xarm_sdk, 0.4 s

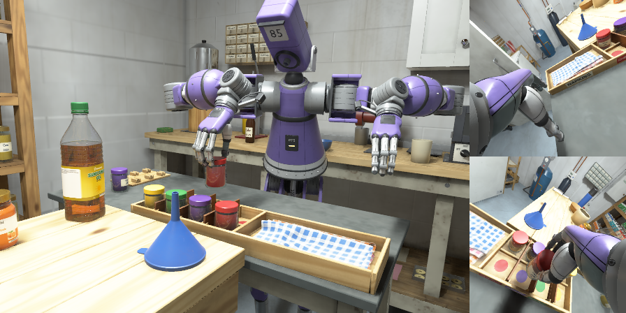R 588 -128 166, 0 0 -100, 96 -29 0, 48, tips 15 16 124, 22 78 125, 3 78 125, -13 72 122. L 493 268 163, 9 -1 -100, -99 11 -9, 96, tips 15 12 123, 21 -106 124, 4 -106 125, -12 -107 121. Base. Camera 1385 151 333, -94 -27 -18, -28 96 3
right.set_servo_cartesian([587.6, -127.7, 166.0, -179.8, 0.0, 73.3])
right.set_gripper_position(422)
right.move_thumb(14.8, 15.6, 124.1)
right.move_index(22.3, 78.1, 125.3)
right.move_middle(2.9, 78.5, 125.4)
right.move_ring(-12.7, 71.9, 122.0)
left.set_servo_cartesian([492.7, 268.3, 162.6, -175.0, 0.3, -96.4])
left.set_gripper_position(850)
left.move_thumb(15.3, 12.1, 123.0)
left.move_index(21.1, -106.2, 124.0)
left.move_middle(4.1, -106.3, 125.2)
left.move_ring(-12.3, -107.3, 121.4)
base.move(0.0, 0.0, 0.0)

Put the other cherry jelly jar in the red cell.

right.set_servo_cartesian([600.4, -59.2, 156.4, -179.9, 0.0, 73.3])
right.set_gripper_position(294)
right.move_thumb(17.0, 46.3, 116.2)
right.move_index(19.3, 58.1, 121.3)
right.move_middle(4.9, 65.5, 122.4)
right.move_ring(-12.7, 72.4, 122.1)
left.set_servo_cartesian([492.4, 268.3, 162.4, -175.0, 0.2, -96.5])
left.move_thumb(15.2, 11.8, 123.2)
left.move_index(21.0, -106.1, 124.0)
left.move_middle(4.1, -106.5, 125.2)
left.move_ring(-12.2, -107.3, 121.4)
base.move(0.0, -0.1, 0.0)
